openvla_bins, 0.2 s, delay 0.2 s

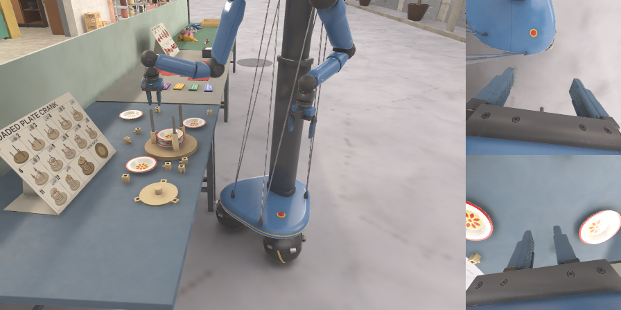R -386 -262 1559, -4 77 64, -100 -3 -3, 35. L 308 -106 1426, -1 87 50, 73 35 -58, 94. Base. Camera 681, 1 -87 -50

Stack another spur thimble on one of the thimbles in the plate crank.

119 118 171 160 143 129 94 128 128 128 128 128 128 255 128 128 128
